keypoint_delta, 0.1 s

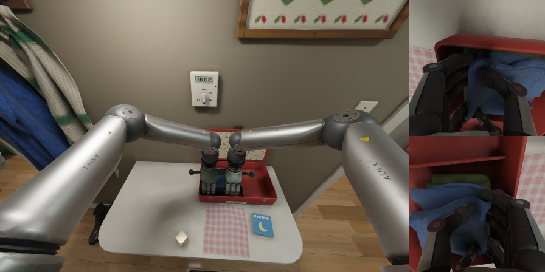R 135 652 368, 0 100 -9, -5 -9 -99, 11, tips 0 -11 143, 23 13 145, 0 18 147, -23 15 146. L 22 653 372, 0 100 -9, 5 9 99, 12, tips 0 12 143, 23 -14 146, 0 -17 147, -23 -16 146. Base. Camera 716, 0 64 77, 100 0 0

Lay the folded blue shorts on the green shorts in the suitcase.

R499499501502502520500498476t500484503i500513502m500505500r500509501 L500499501502501517500497479t500514502i500491501m500495500r500494501 B500500500
